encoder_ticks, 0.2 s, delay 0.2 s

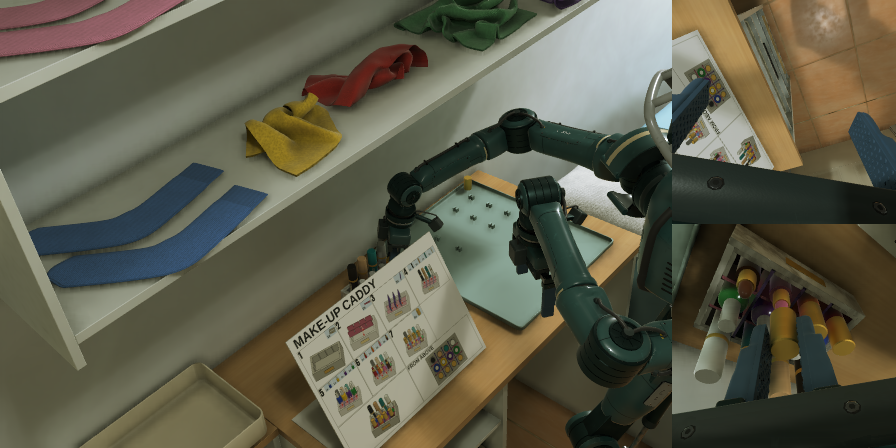R joints 77 64 -85 81 79 -71 28, 533 -437 115, 20 -4 -98, 17 98 0, 21. L joints 101 9 -76 100 -76 104 -86, 351 -32 330, 0 0 -100, 0 100 0, 110. Torso joints 403. Base. Camera 799 1001 1362, -8 -79 -61, -98 19 -12
2918,2771,1076,2965,2952,1238,2372,21,3198,2151,1189,3187,1183,3228,1071,110,403,0,0,2048

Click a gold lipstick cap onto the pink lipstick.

2890,2761,1072,2949,2944,1271,2372,0,3197,2151,1189,3187,1183,3228,1071,110,403,0,0,2048
